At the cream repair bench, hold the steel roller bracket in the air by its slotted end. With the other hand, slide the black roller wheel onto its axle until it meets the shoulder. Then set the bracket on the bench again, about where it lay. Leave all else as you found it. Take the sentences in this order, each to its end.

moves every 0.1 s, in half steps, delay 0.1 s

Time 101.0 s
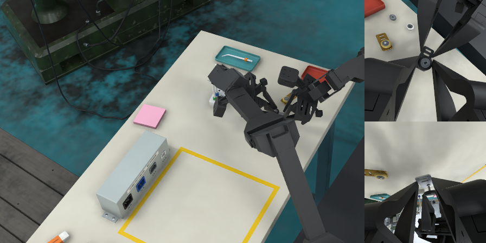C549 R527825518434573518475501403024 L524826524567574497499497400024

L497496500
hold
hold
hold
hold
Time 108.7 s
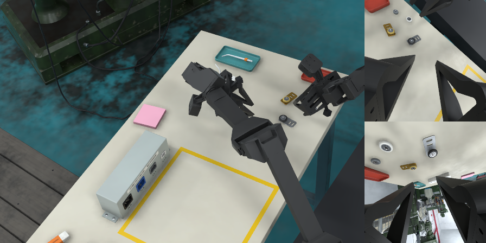C549 R539815524440563549435498424039 L507816519567574498500497400037

hold
R501450496
hold
hold
hold
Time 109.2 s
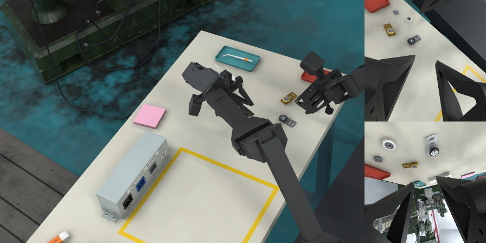C549 R539815525440563549435498424039 L507816519567574498500497400037

hold
hold
hold
hold
hold
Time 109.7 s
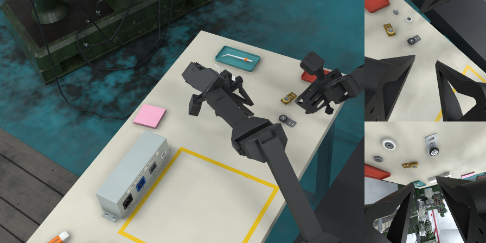C549 R539815525440563549435498424039 L507816519567574498500497400037

done
